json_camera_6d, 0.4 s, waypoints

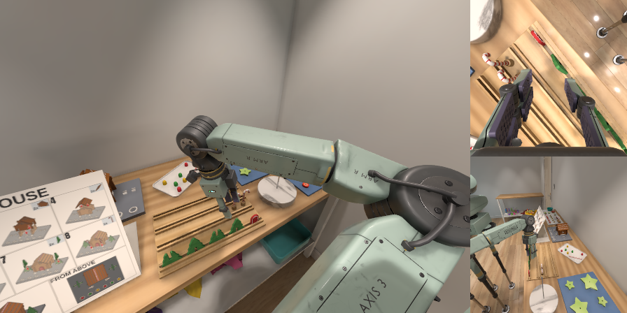R -17 145 485, 24 76 61, -21 65 -73, 44. Base. Head -24 33. Camera 1367, 0 -83 -55
{"arm": {"position": [-0.017, 0.145, 0.485], "rotation": [0.949, -0.045, -0.311, -0.208, 0.652, -0.729], "gripper": 0.044}, "base": [0.000, 0.000, 0.000], "head": [-0.418, 0.584]}

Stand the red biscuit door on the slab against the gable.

{"arm": {"position": [0.053, 0.176, 0.479], "rotation": [0.783, 0.154, -0.602, -0.599, 0.443, -0.667], "gripper": 0.044}, "base": [0.000, 0.000, 0.000], "head": [-0.418, 0.584]}
